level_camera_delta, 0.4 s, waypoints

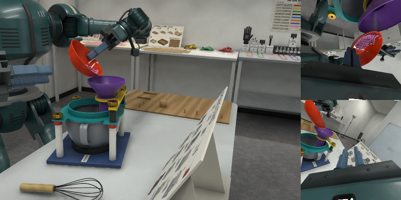R -216 132 579, 79 1 61, 44 -71 -55, 20. L -185 141 917, -69 57 -44, 31 -31 -90, 3. Base. Camera 439, 1 29 96, 100 -4 0

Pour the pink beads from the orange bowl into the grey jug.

R500500500 L506499499500500515497
